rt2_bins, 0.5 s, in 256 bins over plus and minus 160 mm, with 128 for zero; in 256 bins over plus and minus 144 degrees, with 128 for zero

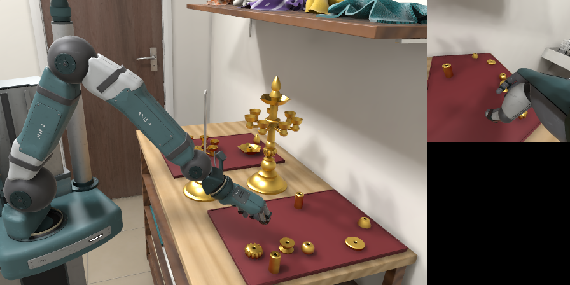R 403 444 71, -13 48 -87, 96 27 1, 28, tips 15 17 124, 16 76 125, 6 44 74. Base. Camera 901 -187 619, -67 63 -39, 68 73 3

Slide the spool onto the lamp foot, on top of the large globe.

0 196 116 122 128 128 122 172 128 128 128 128 128 128 128 128 128 128 128 128
